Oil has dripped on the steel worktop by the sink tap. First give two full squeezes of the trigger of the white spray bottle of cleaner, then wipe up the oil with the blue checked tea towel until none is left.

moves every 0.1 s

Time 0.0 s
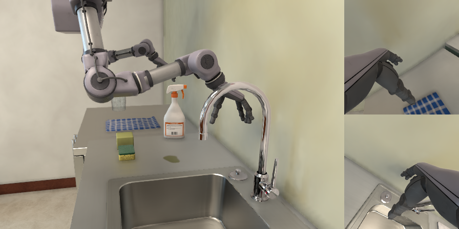C515 R547565472500600500598500522096t515488623i526605624m505606625r484606622l460602603e445533454 L487554656500600500402500478096t515512623i526395624m505394625r484394622l460398603e383520648

hold
B498501498
B493505492
B486510483
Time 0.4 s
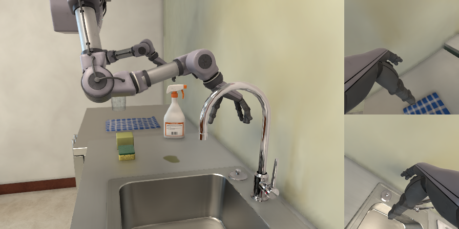C515 R546564471500600500598500521096t515488623i526605624m505606625r484606622l460602603e443533454 L488554655500600500402500479096t515512623i526395624m505394625r484394622l460398603e383520648

B479515474
B472519466
B466524459
B461529452
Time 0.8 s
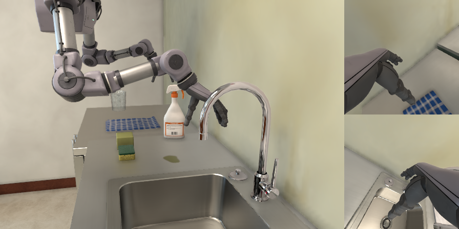C515 R522564462500600500600500509096t515488623i526605624m505606625r484606622l460602603e422533456 L485554652500600500400500491096t515512623i526395624m505394625r484394622l460398603e381521656

B457532446
B453536440
B450538438
B448540435
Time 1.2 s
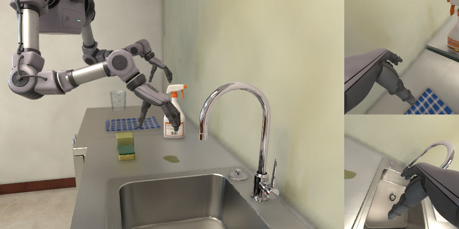C515 R482564454500600500600500491096t515488623i526605624m505606625r484606622l460602603e385533466 L481554648500600500400500509096t515512623i526395624m505394625r484394622l460398603e379521670

B445542431
B444543429
B444543430
B445542431
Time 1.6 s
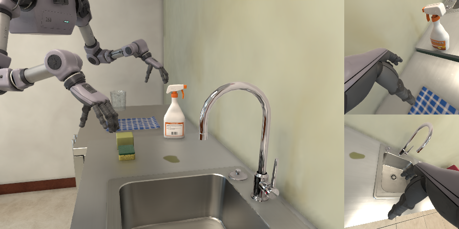C515 R441565454500600500596500473096t515488623i526605624m505606625r484606622l460602603e343533487 L476555645500600500404500527096t515512623i526395624m505394625r484394622l460398603e380521687

B446542431
B449539435
B451537438
B455533444
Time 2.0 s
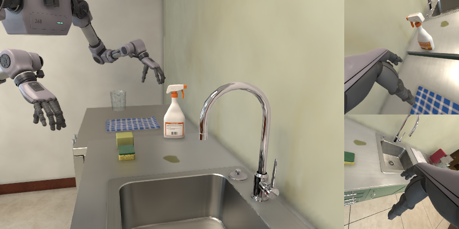C515 R393565464500600500588500452096t515488623i526605624m505606625r484606622l460602603e308533514 L469554642500600500412500548096t515512623i526395624m505394625r484394622l460398603e384521702

B459530449
B465526457
B470522463
B477517471
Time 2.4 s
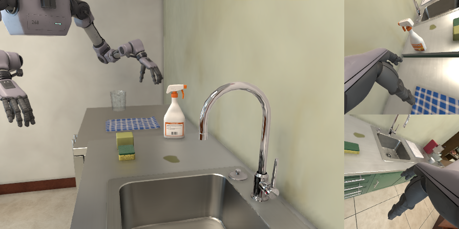C515 R370565473500600500582500442096t515488623i526605624m505606625r484606622l460602603e288533536 L466554641500600500418500558096t515512623i526395624m505394625r484394622l460398603e389521713

B483512478
B489507487
hold
hold
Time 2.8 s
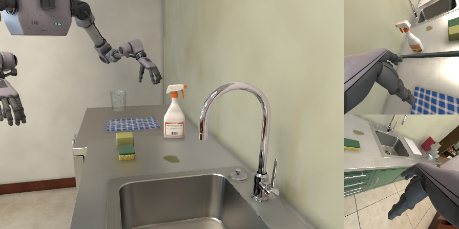C515 R361565477500600500579500439096t515488623i526605624m505606625r484606622l460602603e282533544 L464554641500600500421500561096t515512623i526395624m505394625r484394622l460398603e391520716

hold
hold
hold
hold
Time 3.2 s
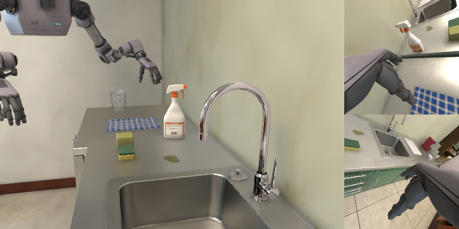C515 R361565477500600500579500439096t515488623i526605624m505606625r484606622l460602603e282533544 L464554641500600500421500561096t515512623i526395624m505394625r484394622l460398603e391520716

L502502499500502499500
L504505497501504497500
L508509493501507495500
L511513490501510493500
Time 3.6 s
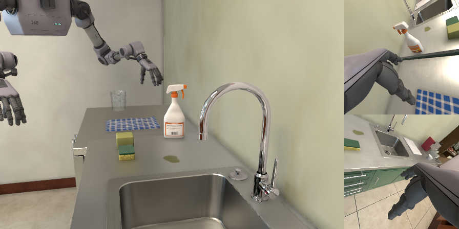C515 R361565477500600500579500439096t515488623i526605624m505606625r484606622l460602603e282533544 L466557639504600501425503566096t515512623i526395624m505394625r484394622l460398603e390523712

L514516487502513491500
L515518485502514489500
L515519482503514488500
L513518481503514488500
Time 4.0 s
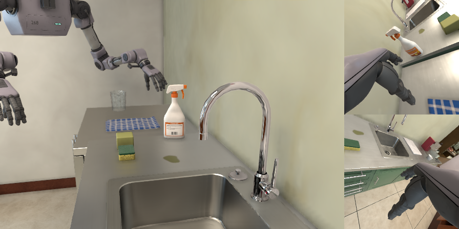C515 R361565477500600500579500439096t515488623i526605624m505606625r484606622l460602603e282533544 L474565632522598502443511581096t515512623i526395624m505394625r484394622l460398603e387531701

L512518479503514487500
L511517478504513487500
L509517475504513487500
L508516473504513487500
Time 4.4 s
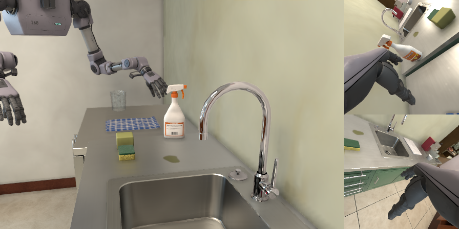C515 R361565477500600500579500439096t515488623i526605624m505606625r484606622l460602603e282533544 L479572621540592501463515592096t515512623i526395624m505394625r484394622l460398603e384536687

L507514473504513487500
L506513470505513486500
L505512468505512486500
L503511467505511486500
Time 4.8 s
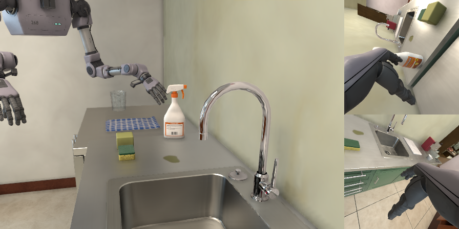C515 R361565477500600500579500439096t515488623i526605624m505606625r484606622l460602603e282533544 L482577610556583498482514597096t515512623i526395624m505394625r484394622l460398603e382539673

L501509466505511486500
L500508463505512485500
L499506463505511486500
L497504462505511486500
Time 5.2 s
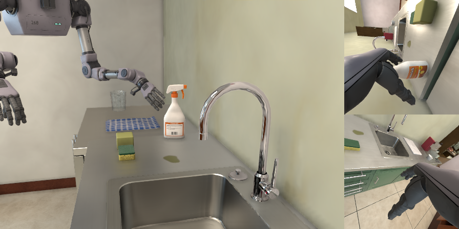C515 R361565477500600500579500439096t515488623i526605624m505606625r484606622l460602603e282533544 L483580594572569493501509600096t515512623i526395624m505394625r484394622l460398603e380540659

L496502465505509487500
L496502469504508489500
L498500477503506492500
L499500487502503495500
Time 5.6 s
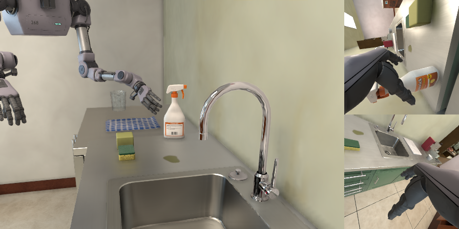C515 R361565477500600500579500439096t515488623i526605624m505606625r484606622l460602603e282533544 L482580580582557488514501599096t515512623i526395624m505394625r484394622l460398603e378539649

L499500494501502497500
hold
hold
hold
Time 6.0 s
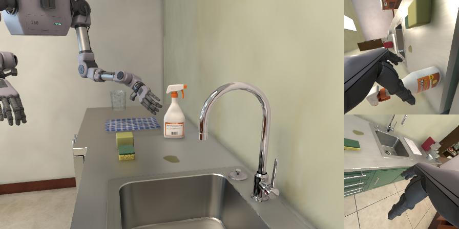C515 R361565477500600500579500439096t515488623i526605624m505606625r484606622l460602603e282533544 L482580579582555487515500599096t515512623i526395624m505394625r484394622l460398603e378538648

L503503500
L508506499t500499501i500501501m500502500r500502500l500501501
L515510497500501500500t500496501i500504501m500505500r500505500l501503502
L520515496500502500500t500493502m500502500r501506500l501504502
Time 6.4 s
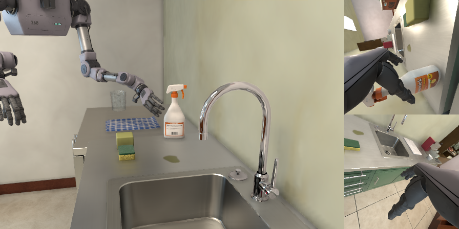C515 R361565477500600500579500439096t515488623i526605624m505606625r484606622l460602603e282533544 L486584578582555486516500599096t515509624i525399626m505397625r484397622l461400604e382538647

L525518495500502500500t500496501i500501500m500501500r500501500l500499500
L528519495t500495500i500500499m500503500r500502500l500501500
L527518495500501501500t500496500i500502499m500505500r500505500l500501501
L524516496t500496500i500504499m500505500r500505500l501504502
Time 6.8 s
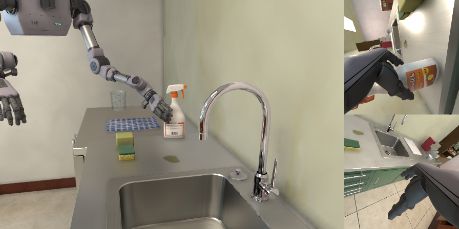C515 R361565477500600500579500439096t515488623i526605624m505606625r484606622l460602603e282533544 L497592576582555485518500598085t515503625i525406628m505401625r485402622l462404606e396532643

L519513497t500496500i500502498m500505500r500505500l501504502
L514509498500500500500t500496500i501494498m500505500r500505500l501503501
L508506498t500496500i500496499m500505500r500505500l501504501
L505503499t500496500i500502499m500505500r500505500
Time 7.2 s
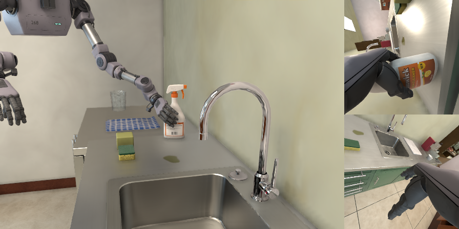C515 R361565477500600500579500439096t515488623i526605624m505606625r484606622l460602603e282533544 L503595575582555485518500598078t515498625i525403626m505407625r485408622l463409608e407526639

Lt500496500i500503500m500505500r500505500l501504501
L500501500i500503500m500505500r500505500l501506501
Lt500497500i500504500m500505500r500505500l502509501
L500500500t499497500i500504500m500505500r500505500
